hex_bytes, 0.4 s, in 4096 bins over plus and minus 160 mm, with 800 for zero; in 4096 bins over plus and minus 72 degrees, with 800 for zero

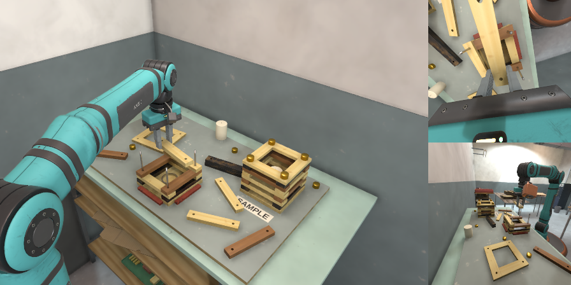R -143 592 858, 1 100 0, -75 0 -67, 28. Base. Camera 789, 1 57 82, 100 -2 0

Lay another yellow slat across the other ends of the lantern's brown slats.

6479E285E8077FB76ACB8800800800
